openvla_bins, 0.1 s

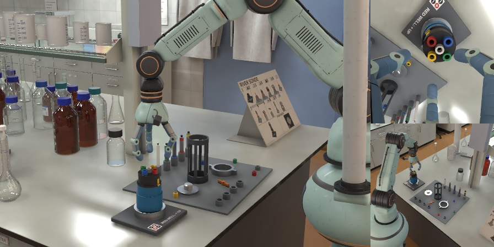R -93 82 1355, 0 97 25, -96 -7 28, 70, tips 0 -43 147, 38 22 147, -37 21 147. Base. Camera 1446, 1 -96 -27

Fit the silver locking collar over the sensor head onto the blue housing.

138 119 141 128 125 128 167 128 126 128 130 129 128 126 129 128 128 128 128
